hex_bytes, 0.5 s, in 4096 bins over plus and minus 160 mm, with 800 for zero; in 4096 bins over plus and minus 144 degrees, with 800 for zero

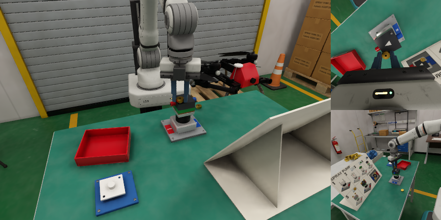R 38 301 520, 0 100 -1, 99 -1 -14, 23. Camera 445, -1 55 83, 100 3 0

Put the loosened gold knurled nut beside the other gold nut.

7FF8037EB8008014B5DB8
